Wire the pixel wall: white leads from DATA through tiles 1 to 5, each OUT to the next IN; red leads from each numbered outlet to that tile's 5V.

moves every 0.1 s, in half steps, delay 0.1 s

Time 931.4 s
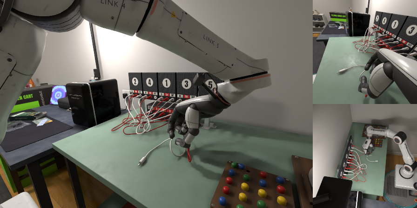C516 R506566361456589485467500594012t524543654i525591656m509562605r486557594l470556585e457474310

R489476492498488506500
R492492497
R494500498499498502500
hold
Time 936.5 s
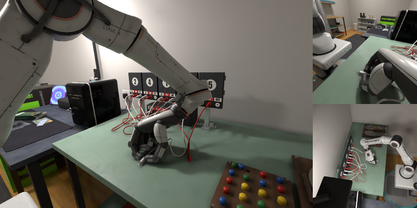C516 R481581355475585454412500548000t526553653i526579655m509562596r486557585l470557577e452476324

Ri502489495m500501497r499501497
Rm500501497r499502498l500501498
Rm500502498
hold
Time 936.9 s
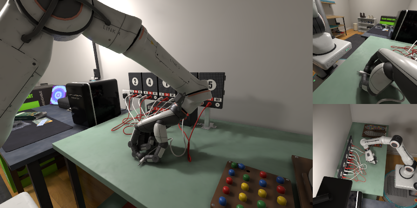C516 R481581355475585454412500548000t526553653i526579655m509562591r486558581l469559573e452476324

Rr500502499
hold
R496506499t500511496i502491496
R496500499t499510496i501492497
R496490499t499509497i501493497
R496478499
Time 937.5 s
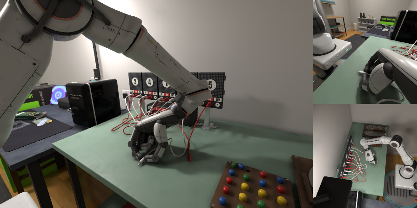C516 R481581355475585454412500548000t526553654i526579655m509564589r486561580l469559572e452476324

R496460499t500505498i501496498m500500499
R497446500500502500500t500502498i500498499
R499440504501508498500m500501500
R500444507505518496500t501504498i501497499m500500501
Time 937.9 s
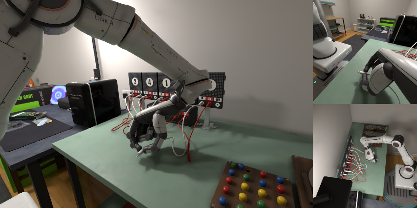C516 R480571355475585454413500549000t525553654i526580656m509564588r486561580l469559572e449473322

R501452516511532495500i501496498
R502460521515544493500t501505498i501495498
R504464525516550492500t501506497
R504468525516552492500t501507497i501494497
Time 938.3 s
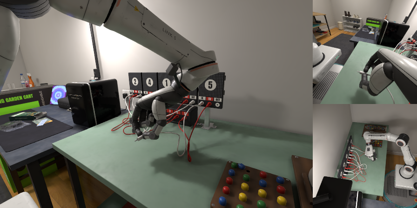C516 R481561360469590469428499570000t525553654i526579656m509564589r486561580l469559572e444468314

R503470527516554494500
R503472527516554494500t501508497i501493497
R502470528516554494500
R501470530515554493500
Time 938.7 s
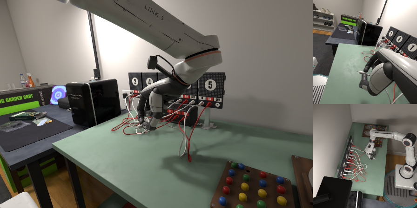C516 R482554367465593493461492592000t525554654i526579656m509564589r486561580l469559572e433462305

R498472530515556493500
R498472530516556494500
R498472533517554493500
R496474536517554493500
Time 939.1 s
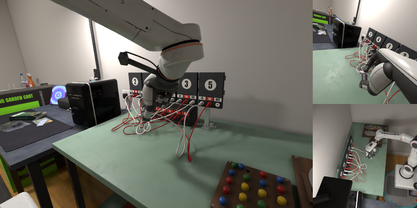C516 R483548375470594517501482598000t525554654i526579656m509564589r486561580l469559572e417458297

R494474540516554494500
R493474541518554496500
R491474543518554496500
R491476543518552496500
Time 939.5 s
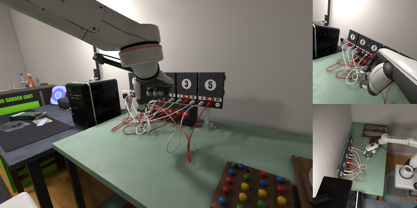C516 R483541385484591538539471587000t525554654i526579656m509564589r486561580l469559572e399458288

R490478545518550498500
R489482543518548503500
R487486545515546506500
R486490544511544508500
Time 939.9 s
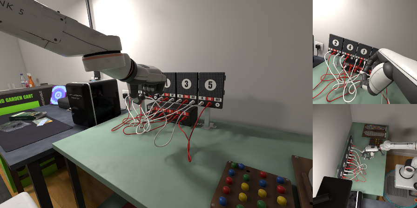C516 R483536395500585552568462563000t525554654i526579656m509564589r486561580l469559572e389460278

R486492544510542510500
R486494544509542511500
R484496543507542515500
R485500541503542517500
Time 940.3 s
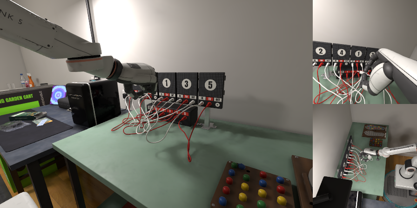C516 R482534404510582556587465535000t525554654i526579656m509564589r486561580l469559572e393461272

R483506542500544517500
R483510542499546519500
R482512539498548520500
R482514539495548521500
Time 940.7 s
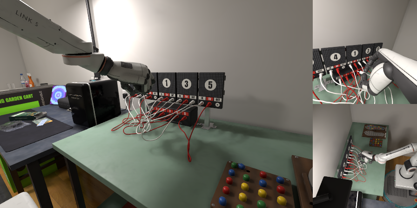C516 R480534411517583553597476507000t525554654i526579656m509564589r486561580l469559572e403458280

R480518538494550523500
R480520535494550523500
R481522530495550521500
R483524530495548521500
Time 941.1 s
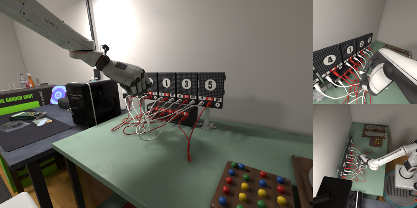C516 R476537417522587543595491470000t525554654i526579656m509564589r486561580l469559572e408457300

R493528537497540518500
R507530545498530513500
R525534555497516508500
R537532561
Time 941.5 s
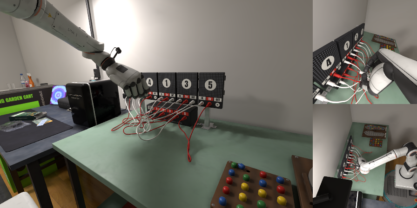C516 R476544425522592534580502441000t525554654i526579656m509564589r486561580l469559572e412462320

R541528559500500500500
R537522551
R526516539
R517508524
